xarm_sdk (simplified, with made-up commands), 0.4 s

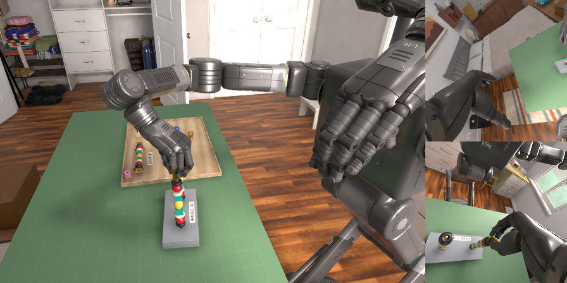R 490 -141 213, 0 0 -100, -71 70 0, 6, tips 15 35 124, 24 55 126, 7 58 125, -10 40 66, -21 39 60. L 364 219 438, 0 0 -100, -100 0 0, 96, tips 15 12 123, 21 -106 124, 4 -106 125, -13 -107 122, -28 -104 102. Base. Camera 665 437 643, -37 -78 -51, -91 43 0
right.set_servo_cartesian([490.1, -140.8, 212.5, 179.8, 0.0, -134.6])
right.set_gripper_position(54)
right.move_thumb(15.2, 35.2, 124.3)
right.move_index(24.0, 55.1, 125.7)
right.move_middle(6.6, 57.5, 125.0)
right.move_ring(-9.8, 40.1, 66.2)
right.move_little(-21.0, 39.2, 59.5)
left.set_servo_cartesian([363.7, 218.7, 438.3, 179.7, 0.0, -90.0])
left.set_gripper_position(850)
left.move_thumb(15.1, 12.0, 123.1)
left.move_index(21.1, -105.7, 124.2)
left.move_middle(4.0, -106.2, 125.3)
left.move_ring(-12.5, -106.9, 121.5)
left.move_little(-28.1, -104.4, 102.2)
base.move(0.0, 0.0, 0.0)

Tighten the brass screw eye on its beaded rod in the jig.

right.set_servo_cartesian([490.2, -140.8, 212.5, 179.8, -0.1, -134.6])
right.set_gripper_position(18)
right.move_thumb(15.2, 36.4, 123.6)
right.move_index(23.4, 53.1, 125.1)
right.move_middle(6.6, 52.8, 125.1)
right.move_ring(-9.9, 40.2, 65.7)
right.move_little(-20.7, 39.2, 59.1)
left.set_servo_cartesian([363.8, 218.8, 438.3, 179.7, 0.0, -89.9])
